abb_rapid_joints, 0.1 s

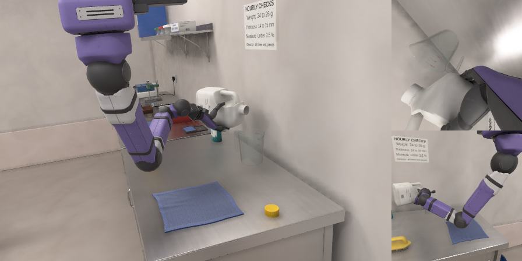R joints -60 24 98 60 -47 153, 496 409 217, 94 28 17, 15 10 -98, 93, tips 10 -7 122, 22 111 116, 5 112 120, -12 114 114, -28 106 95. Torso joints 359. Base. Camera -23 -895 579, 26 92 -29, 95 -30 -8
MoveAbsJ [-60.1,23.5,98.0,60.3,-47.4,152.6], vmax, fine, tool0;
g_MoveTo 93.1;
Set_thumb [10.0,-7.5,121.9];
Set_index [21.7,111.3,115.7];
Set_middle [4.8,112.1,120.3];
Set_ring [-12.0,113.5,114.3];
Set_little [-27.5,106.1,95.3];
Set_torso [359.3];
Set_base [0.0,0.0,0.0];

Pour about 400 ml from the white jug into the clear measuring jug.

MoveAbsJ [-59.8,23.2,98.4,58.9,-47.2,154.7], vmax, fine, tool0;
g_MoveTo 89.6;
Set_thumb [17.5,41.1,118.3];
Set_index [20.0,79.1,123.1];
Set_middle [4.2,89.6,123.8];
Set_ring [-12.1,109.6,116.3];
Set_little [-28.7,101.9,98.5];
Set_base [0.0,-0.1,0.0];
